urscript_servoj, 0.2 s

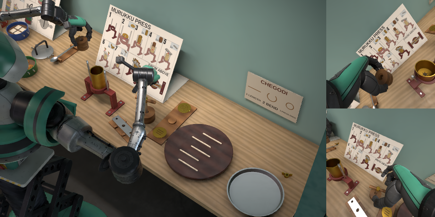R joints 121 109 -100 129 94 -61 31, 414 -341 223, 2 39 -92, 100 -6 0, 43, tips 15 7 120, 15 87 120, 6 43 74, -10 40 66, -22 39 60. L joints 105 30 -81 101 71 -76 47, 532 -16 256, 0 0 -100, -90 44 0, 43, tips 15 -17 124, 24 -74 125, 6 -75 125, -10 -42 56, -22 -42 51. Torso joints 232. Base. Camera -671 -970 1445, 61 30 -74, 40 -91 -4
servoj([2.1120, 1.9056, -1.7429, 2.2432, 1.6479, -1.0722, 0.5408]) # right
rq_move(140) # right
set_thumb([0.015, 0.007, 0.120]) # right
set_index([0.015, 0.087, 0.120]) # right
set_middle([0.006, 0.043, 0.074]) # right
set_ring([-0.010, 0.040, 0.066]) # right
set_little([-0.022, 0.039, 0.060]) # right
servoj([1.8245, 0.5194, -1.4061, 1.7674, 1.2449, -1.3181, 0.8223]) # left
rq_move(141) # left
set_thumb([0.015, -0.017, 0.124]) # left
set_index([0.024, -0.074, 0.125]) # left
set_middle([0.006, -0.075, 0.125]) # left
set_ring([-0.010, -0.042, 0.056]) # left
set_little([-0.022, -0.042, 0.051]) # left
set_torso([0.232])
set_base([0.000, 0.000, 0.0000])

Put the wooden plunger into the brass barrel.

servoj([2.1113, 1.9065, -1.7442, 2.2437, 1.6470, -1.0700, 0.5402]) # right
set_index([0.015, 0.086, 0.120]) # right
set_middle([0.006, 0.044, 0.074]) # right
set_little([-0.021, 0.039, 0.060]) # right
servoj([1.8941, 0.3960, -1.3920, 1.7752, 1.2420, -1.4351, 1.0142]) # left
rq_move(180) # left
set_thumb([0.016, -0.035, 0.121]) # left
set_index([0.023, -0.065, 0.123]) # left
set_middle([0.006, -0.066, 0.123]) # left
set_ring([-0.011, -0.042, 0.057]) # left
set_little([-0.021, -0.041, 0.052]) # left
set_torso([0.233])
